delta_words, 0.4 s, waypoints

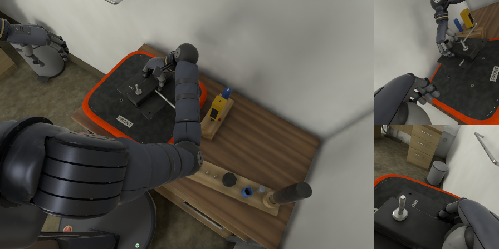R -84 722 511, -15 97 -17, -73 1 69, 49, tips 14 14 125, 21 78 126, 4 79 125, -12 79 122, -27 78 109. L -402 603 506, 9 99 4, -92 10 -37, 61, tips 15 -9 125, 21 -85 126, 4 -85 125, -12 -86 122, -27 -88 109. Base. Camera 902, 5 90 43, 100 -6 0

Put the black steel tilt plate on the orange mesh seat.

R left 31 down 40 away 25 ccw 10 close 15t504554477i499470491m501483495r501493499l500495500 L left 1 up 1 near 1 tipaway 0t500500500i500499500m500500500r500500500l500500500 B500500500
